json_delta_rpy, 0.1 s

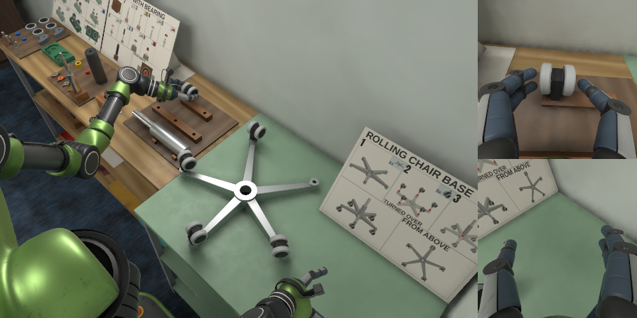R 451 -434 144, 64 -51 -57, -62 -79 0, 126, tips 0 -75 146, 12 74 147, -12 74 147. L 760 414 76, 84 -2 -55, -3 -100 0, 63, tips 0 41 146, 12 -39 146, -12 -39 146. Base. Camera 107 -479 1033, 45 43 -78, 68 -73 -1

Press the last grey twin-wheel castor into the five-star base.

{"left": {"grip": 0.43, "thumb": {"thumb_x": 0.0, "thumb_y": -1.3, "thumb_z": 0.0}, "index": {"index_x": 0.0, "index_y": 1.4, "index_z": 0.0}, "middle": {"middle_x": 0.0, "middle_y": 1.3, "middle_z": 0.0}}}
